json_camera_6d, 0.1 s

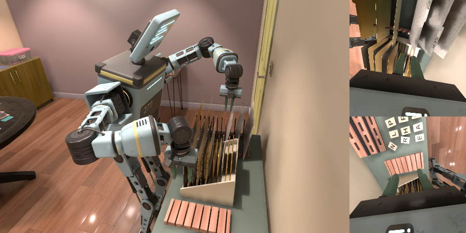R 29 223 842, 6 86 50, -96 -8 26, 50. L 297 -48 1251, -1 86 51, 96 15 -23, 18. Base. Camera 1686, -5 -87 -49
{"right": {"position": [0.029, 0.223, 0.842], "rotation": [-0.265, 0.497, -0.827, -0.963, -0.084, 0.258], "gripper": 0.050}, "left": {"position": [0.297, -0.048, 1.251], "rotation": [0.275, -0.485, 0.830, 0.961, 0.147, -0.233], "gripper": 0.018}, "base": [0.000, 0.000, 0.000]}

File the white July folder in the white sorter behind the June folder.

{"right": {"position": [0.029, 0.223, 0.842], "rotation": [-0.265, 0.496, -0.827, -0.963, -0.084, 0.257], "gripper": 0.050}, "left": {"position": [0.335, -0.063, 1.284], "rotation": [0.275, -0.487, 0.829, 0.962, 0.145, -0.233], "gripper": 0.018}, "base": [0.000, 0.000, 0.000]}
